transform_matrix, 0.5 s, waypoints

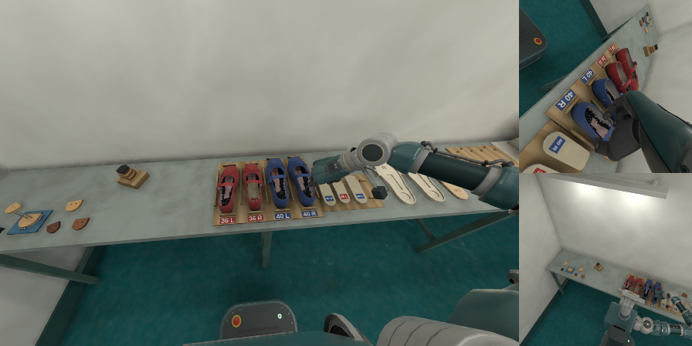R 468 -256 131, 35 -20 -92, 1 98 -20, 22, tips 15 21 124, 16 72 125, 6 44 73, -10 40 65, -21 39 59. Base. Head -5 50. Camera 129 -12 618, 64 -5 -77, -9 -100 0
matrix: -0.938 0.012 0.347 0.468 -0.059 0.979 -0.195 -0.256 -0.342 -0.204 -0.917 0.131; gripper: 0.022; thumb: 0.015 0.021 0.124; index: 0.016 0.072 0.125; middle: 0.006 0.044 0.073; ring: -0.010 0.040 0.065; little: -0.021 0.039 0.059
base: 0.000 0.000 0.000
head: -0.087 0.873

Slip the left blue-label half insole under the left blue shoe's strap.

matrix: -0.909 0.004 0.417 0.460 0.011 1.000 0.013 -0.420 -0.417 0.017 -0.909 0.117; gripper: 0.032; thumb: 0.015 0.014 0.124; index: 0.016 0.079 0.125; middle: 0.006 0.044 0.074; ring: -0.010 0.040 0.066
head: -0.089 0.874
